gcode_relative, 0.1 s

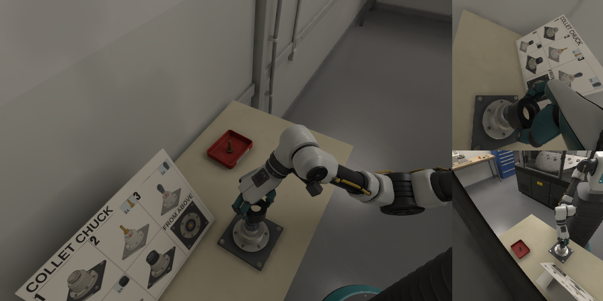R 539 -280 155, -1 0 -100, 93 36 -1, 52, tips 15 13 124, 25 80 125, 7 80 125, -10 42 57, -22 42 51. Base. Camera 606 73 815, 1 -65 -76, -100 3 -3

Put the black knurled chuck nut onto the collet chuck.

G91 G1 X1.8 Y2.2 Z-2.7 A-0.1 B0.0 C-0.7 S37.2
